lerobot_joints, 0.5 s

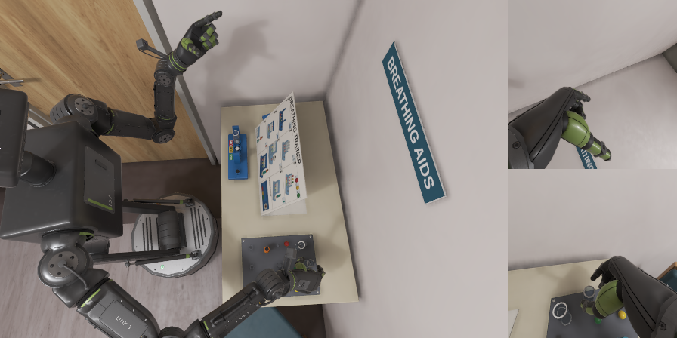R joints 64 52 -76 75 46 -40 88, 662 -341 916, 33 41 -85, 78 -63 0, 26, tips 15 18 124, 15 75 125, 7 43 74, -10 40 66, -22 39 60. L joints 29 10 15 129 31 -34 88, 487 265 1367, 52 -64 57, -63 -74 -25, 72, tips 15 12 123, 15 -106 124, 6 -43 75, -10 -40 66, -21 -39 60. Torso joints 458. Base. Camera 497 -324 1862, 5 36 -93, 98 -21 -3
{"right_j1.pos": 64.5, "right_j2.pos": 51.9, "right_j3.pos": -75.5, "right_j4.pos": 75.2, "right_j5.pos": 46.0, "right_j6.pos": -40.2, "right_j7.pos": 88.4, "right_grip.pos": 27, "right_thumb_x.pos": 15.5, "right_thumb_y.pos": 18.0, "right_thumb_z.pos": 124.2, "right_index_x.pos": 15.0, "right_index_y.pos": 75.2, "right_index_z.pos": 124.9, "right_middle_x.pos": 6.5, "right_middle_y.pos": 43.2, "right_middle_z.pos": 73.9, "right_ring_x.pos": -9.8, "right_ring_y.pos": 39.8, "right_ring_z.pos": 65.8, "right_little_x.pos": -21.6, "right_little_y.pos": 38.7, "right_little_z.pos": 59.9, "left_j1.pos": 29.0, "left_j2.pos": 10.1, "left_j3.pos": 14.6, "left_j4.pos": 129.1, "left_j5.pos": 31.1, "left_j6.pos": -33.7, "left_j7.pos": 88.5, "left_grip.pos": 75, "left_thumb_x.pos": 15.1, "left_thumb_y.pos": 12.3, "left_thumb_z.pos": 123.0, "left_index_x.pos": 15.3, "left_index_y.pos": -105.6, "left_index_z.pos": 123.8, "left_middle_x.pos": 6.3, "left_middle_y.pos": -43.4, "left_middle_z.pos": 74.7, "left_ring_x.pos": -9.8, "left_ring_y.pos": -39.7, "left_ring_z.pos": 65.8, "left_little_x.pos": -21.3, "left_little_y.pos": -38.8, "left_little_z.pos": 59.6, "t1.pos": 457.7, "forward.pos": 0.0, "left.pos": 0.0, "turn_left.pos": 0.0}

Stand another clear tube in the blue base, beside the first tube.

{"right_j1.pos": 62.1, "right_j2.pos": 50.3, "right_j3.pos": -75.4, "right_j4.pos": 72.4, "right_j5.pos": 44.3, "right_j6.pos": -37.5, "right_j7.pos": 88.9, "right_grip.pos": 12, "right_thumb_x.pos": 16.0, "right_thumb_y.pos": 30.8, "right_thumb_z.pos": 123.1, "right_index_x.pos": 16.3, "right_index_y.pos": 64.0, "right_index_z.pos": 123.7, "right_middle_x.pos": 6.5, "right_middle_y.pos": 43.2, "right_middle_z.pos": 71.8, "right_ring_x.pos": -9.8, "right_ring_y.pos": 40.0, "right_ring_z.pos": 63.6, "right_little_x.pos": -21.4, "right_little_y.pos": 38.9, "right_little_z.pos": 57.4, "left_j1.pos": 29.0, "left_j2.pos": 10.1, "left_j3.pos": 14.6, "left_j4.pos": 129.1, "left_j5.pos": 31.1, "left_j6.pos": -33.7, "left_j7.pos": 88.5, "left_grip.pos": 75, "left_thumb_x.pos": 15.0, "left_thumb_y.pos": 12.0, "left_thumb_z.pos": 123.1, "left_index_x.pos": 15.6, "left_index_y.pos": -105.7, "left_index_z.pos": 124.2, "left_middle_x.pos": 6.3, "left_middle_y.pos": -43.1, "left_middle_z.pos": 74.8, "left_ring_x.pos": -9.9, "left_ring_y.pos": -39.8, "left_ring_z.pos": 65.7, "left_little_x.pos": -20.6, "left_little_y.pos": -38.6, "left_little_z.pos": 59.5, "t1.pos": 457.7, "forward.pos": 0.1, "left.pos": 0.2, "turn_left.pos": 0.0}
